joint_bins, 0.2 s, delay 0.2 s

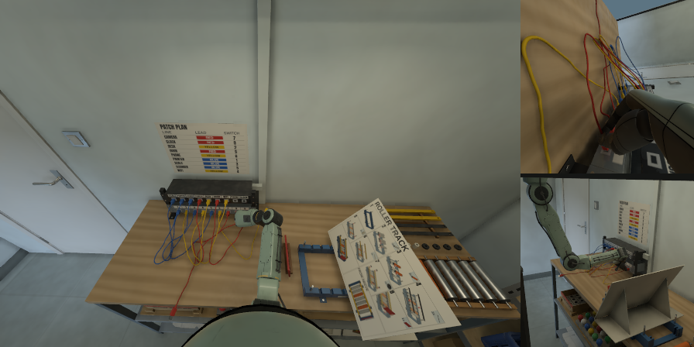R joints 6 15 82 48 -71 -124, 691 88 71, 69 8 -72, -11 99 -1, 0, tips 20 48 149, 22 67 151, 7 53 87, -14 48 77. Torso joints 763. Base. Head 0 41. Camera 111 0 902, 75 0 -66, 0 -100 0

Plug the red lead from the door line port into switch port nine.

128 131 124 129 129 127 0 128 128 128 128 128 128 128 128 128 128 128 128 128 128 128 128 128 128
